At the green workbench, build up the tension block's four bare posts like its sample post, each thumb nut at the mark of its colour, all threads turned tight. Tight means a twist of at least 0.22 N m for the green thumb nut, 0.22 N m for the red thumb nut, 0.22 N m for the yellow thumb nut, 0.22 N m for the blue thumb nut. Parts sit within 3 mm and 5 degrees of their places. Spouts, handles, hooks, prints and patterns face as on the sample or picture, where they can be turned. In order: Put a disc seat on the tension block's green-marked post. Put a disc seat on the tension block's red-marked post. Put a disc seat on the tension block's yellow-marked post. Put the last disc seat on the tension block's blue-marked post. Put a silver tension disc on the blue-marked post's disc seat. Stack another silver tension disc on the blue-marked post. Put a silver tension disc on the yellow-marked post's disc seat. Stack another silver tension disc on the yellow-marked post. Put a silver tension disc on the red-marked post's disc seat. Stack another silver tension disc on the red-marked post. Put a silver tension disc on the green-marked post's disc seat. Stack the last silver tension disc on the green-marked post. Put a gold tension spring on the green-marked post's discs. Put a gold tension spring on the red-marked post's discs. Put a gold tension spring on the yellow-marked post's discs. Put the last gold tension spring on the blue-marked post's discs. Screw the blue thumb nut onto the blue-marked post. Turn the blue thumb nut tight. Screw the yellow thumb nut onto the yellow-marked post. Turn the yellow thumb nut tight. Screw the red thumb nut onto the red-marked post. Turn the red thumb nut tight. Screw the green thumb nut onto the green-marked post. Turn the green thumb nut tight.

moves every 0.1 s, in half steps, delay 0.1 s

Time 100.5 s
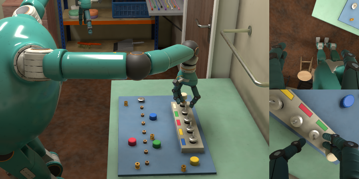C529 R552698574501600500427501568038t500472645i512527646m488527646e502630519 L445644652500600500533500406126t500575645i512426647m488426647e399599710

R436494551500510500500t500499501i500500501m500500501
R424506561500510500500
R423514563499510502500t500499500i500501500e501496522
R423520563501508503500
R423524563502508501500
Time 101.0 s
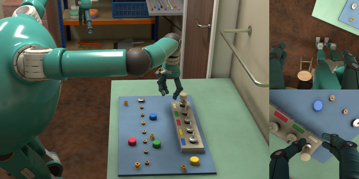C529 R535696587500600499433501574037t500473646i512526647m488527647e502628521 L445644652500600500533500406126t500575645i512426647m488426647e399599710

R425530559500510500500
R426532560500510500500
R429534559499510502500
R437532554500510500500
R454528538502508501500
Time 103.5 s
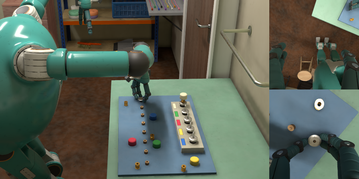C529 R507715609500600500443500582026t500478645i512521646m488521647e502638538 L445644652500600500533500406126t500575645i512426647m488426647e399599710

R500490500m500495498
R503480499m500495499
R512470490500498500500i500494499
R525464477500496500500
R544464463500492500500m500494498
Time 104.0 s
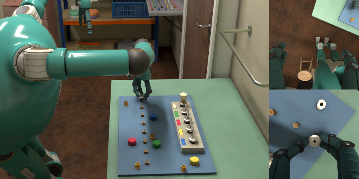C529 R509710608500600500442500581024t500479645i512520646m488520646e502635536 L445644652500600500533500406126t500575645i512426647m488426647e399599710

R561462450500490500500
R570464445500492500500
R571468441500492500500
R571472441499490502500
R573472442500490500500
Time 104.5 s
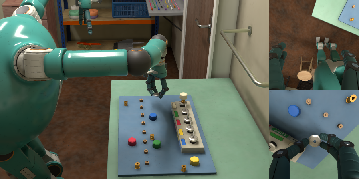C529 R526700594500600500436500576024t500479645i512520647m488520646e503630525 L445644652500600500533500406126t500575645i512426647m488426647e399599710

R571476441500490500500
R572480439498490499500
R573486442498490499500
R569490447500490500500
R552502457500492500500
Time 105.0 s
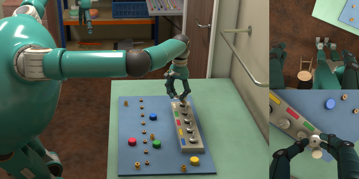C529 R546695578500600500429500570024t500479645i512520647m488520646e502628519 L445644652500600500533500406126t500575645i512426647m488426647e399599710

R537512469
R518516485499498497500
R506512496
hold
R499502502
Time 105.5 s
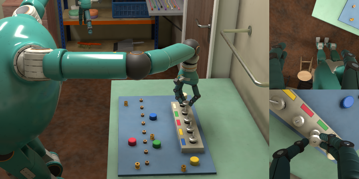C529 R553697573500600500426501568024t500479645i512520647m488520646e502630519 L445644652500600500533500406126t500575645i512426647m488426647e399599710

hold
hold
R499504502
R499506502
R499510502
R500514500
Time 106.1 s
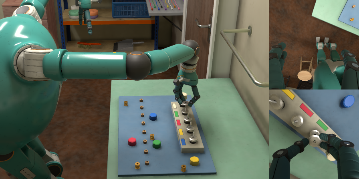C529 R553699573501600500426501568024t500479645i512520647m488520646e502631519 L445644652500600500533500406126t500575645i512426647m488426647e399599710

R500518500
R500520500i500493498m500495499
R500522500
R500522500
R500520500e501502503
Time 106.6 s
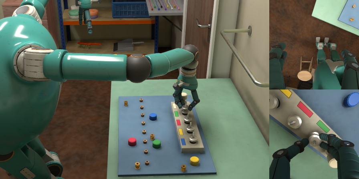C529 R553704573500600500426501568024t500479645i512520647m488520646e502633520 L445644652500600500533500406126t500575645i512426647m488426647e399599710

R501516498t500506499i500495498m500496499
R500510500t500502500i500498500m500499500
R500506500t500499500i500501500m500501500
Rt500498499i500502500m500502500
Rt500497500i500504500m500504500
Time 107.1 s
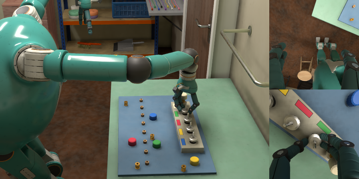C529 R553707573501600500426501568026t500478645i512521647m488521647e503634520 L445644652500600500533500406126t500575645i512426647m488426647e399599710

Rt500496500i500505500m500505500
Rt500495500i500506500m500505500
Rt500496500m500504500
R500498500
R500490500
R500478500
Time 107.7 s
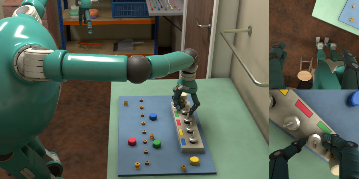C529 R553707573500600500426501568039t500472645i512528647m488527647e503634520 L445644652500600500533500406126t500575645i512426647m488426647e399599710

R497460501
R490446505t500503501i500496500m500495500
R464446516500498500500t500504501i500495500
R438458528t500504500i500495500m500495500
R418478538t500506500i500495500m500495500
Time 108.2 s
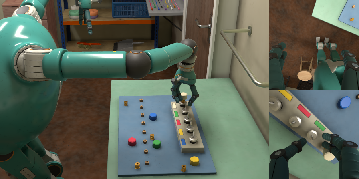C529 R550696575501600500426501567034t500474646i512525647m488525647e502628518 L445644652500600500533500406126t500575645i512426647m488426647e399599710

R407494542t500506500i500495500m500495500
R402506545t500502499i500498499m500498499
R405512544501498503500t500505498i500495499m500495499
R403520543t500502500i500499500m500499500
R405524544t500505499i500497499m500497499
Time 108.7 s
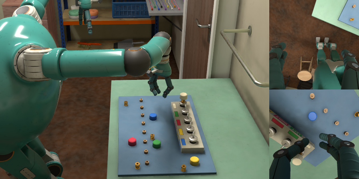C529 R524695586500600500425500567022t500480645i512520646m488519646e502626515 L445644652500600500533500406126t500575645i512426647m488426647e399599710

R407528544t500506499i500496499m500496499
R407532542500498500500t500498501i500500501m500500501
R411538539i500501501e503514544
R420540537
R443536528m500501500
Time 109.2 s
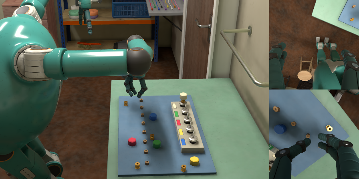C529 R498703597500600500425500566018t500482645i512517646m488517647e503629524 L445644652500600500533500406126t500575645i512426647m488426647e399599710

R467532515
R485516507
hold
R500500500
hold
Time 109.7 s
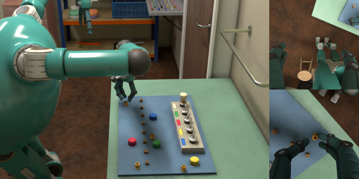C529 R489709601500600500425500566020t500481646i512518646m488518647e503633530 L445644652500600500533500406126t500575645i512426647m488426647e399599710

hold
R501508498
R501518498
R500522500
R500522500t500503500i500497500m500497500
R500518500t500504499i500498499m500497499
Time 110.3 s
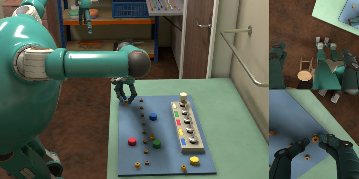C529 R490712600500600500425500566020t500480646i512518646m488518647e503635530 L445644652500600500533500406126t500575645i512426647m488426647e399599710

R500514500t500503500i500498500m500498500
Rt500503499i500498500m500498500
Rt500500501i500499500m500499500
Rt500503499m500498499
Rt500502500i500498500m500497500
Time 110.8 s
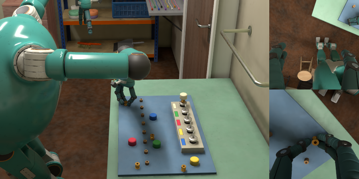C529 R490715600500600500425500566014t500484645i512515646m488515646e503636530 L445644652500600500533500406126t500575645i512426647m488426647e399599710

Rt500505500i500496500m500496500
hold
Rt500504500i500496500m500496500
Rt500499500i500499500m500501500
Rt500503498i500498499m500498499
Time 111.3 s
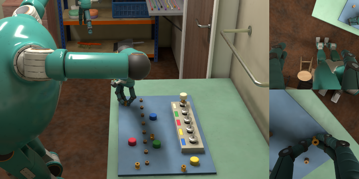C529 R490715600500600500425500566007t500488646i512512647m488512647e503636530 L445644652500600500533500406126t500575645i512426647m488426647e399599710

Rt500507497i500496498m500495498
Rt500509497m500494498
R500492500t500506498m500495498
R504480500
R522474491500506500500
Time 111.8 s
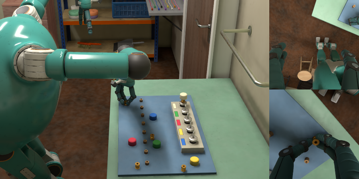C529 R490714600500600500425500566006t500489645i512512646m488512646e503636530 L445644652500600500533500406126t500575645i512426647m488426647e399599710

R544472480500516500500
R568468468500526500500
R583466460500532500500
R590468459500536500500
R593468458500536500500
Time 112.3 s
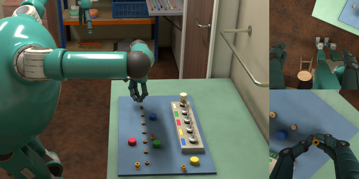C529 R506705593500600500440500580006t500489645i512512646m488512646e503631522 L445644652500600500533500406126t500575645i512426647m488426647e399599710

R593470458500536500500e496480475
R593472456500536500500
R593474456500536500500
R593474458498536499500
R593474458498536499500
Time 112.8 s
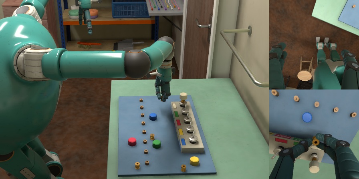C529 R532698582499600500471500596006t500489645i512512646m488512646e502627515 L445644652500600500533500406126t500575645i512426647m488426647e399599710

R590478459501534498500
R575486466501528498500
R556496476500520500500
R533504487498512499500i500495498m500495498
R510510495
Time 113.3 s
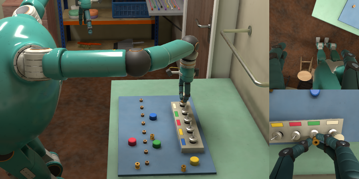C529 R552694573499600500497500600006t500489645i512512646m488512646e502627518 L445644652500600500533500406126t500575645i512426647m488426647e399599710

hold
hold
R500500500
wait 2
R500504500
R501506498
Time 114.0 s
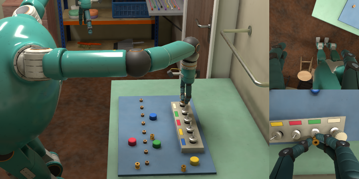C529 R553695573500600499497501600006t500489645i512512646m488512646e502628519 L445644652500600500533500406126t500575645i512426647m488426647e399599710

R501510498
R500514500
R500524500
R500530500
R500528500
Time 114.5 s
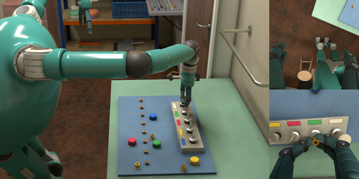C529 R553700572500600499497501600006t500489645i512512646m488512646e502630519 L445644652500600500533500406126t500575645i512426647m488426647e399599710

R500518500t500504499i500497499m500496499
R500510500t500501500i500499500m500499500
R500508500t500499500i500501500m500501500
Rt500498500i500502500m500502500
Rt500497500i500504500m500503500
